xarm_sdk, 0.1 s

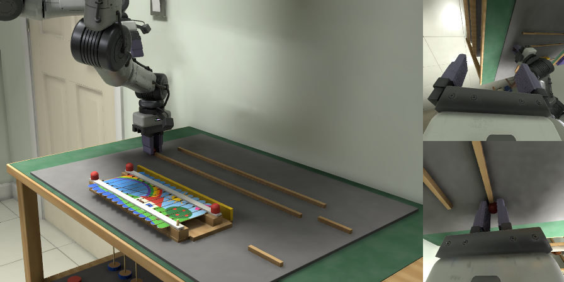R 203 62 26, 0 0 -100, -96 -28 0, 17. L 223 330 235, 10 -38 -92, 22 -89 40, 94. Base. Camera -268 -1322 492, 41 87 -29, 91 -42 1
right.set_servo_cartesian([202.7, 62.3, 26.2, 179.9, -0.1, -74.0])
right.set_gripper_position(153)
left.set_servo_cartesian([222.7, 329.7, 235.4, 156.6, -0.4, 14.2])
left.set_gripper_position(850)
base.move(0.0, 0.0, 0.0)

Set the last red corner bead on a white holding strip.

right.set_servo_cartesian([202.6, 60.9, 49.4, 180.0, 0.0, -74.0])
right.set_gripper_position(100)
left.set_servo_cartesian([222.7, 329.6, 235.4, 156.6, -0.4, 14.2])
